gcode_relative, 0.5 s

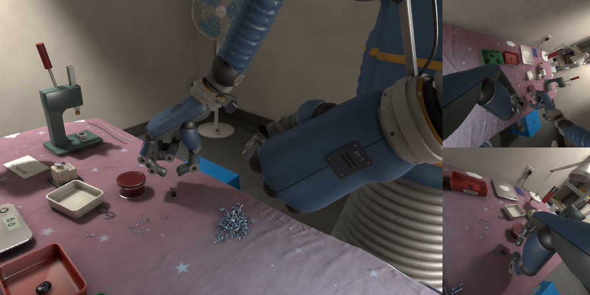R 604 -481 50, 0 0 -100, 71 -70 0, 9, tips 29 50 176, 32 100 179, 10 70 120, -18 65 107. L 691 -134 303, -59 -74 -32, -73 33 60, 0, tips 27 -59 198, 31 -89 200, 11 -72 101, -19 -69 90. Camera 1108 131 530, -67 -59 -45, -67 74 3

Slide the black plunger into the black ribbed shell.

T1 G91 G1 X10.2 Y12.6 Z-28.5 A-0.2 B-0.2 C1.4 S9.1
T2 G91 G1 X0.2 Y0.4 Z0.0
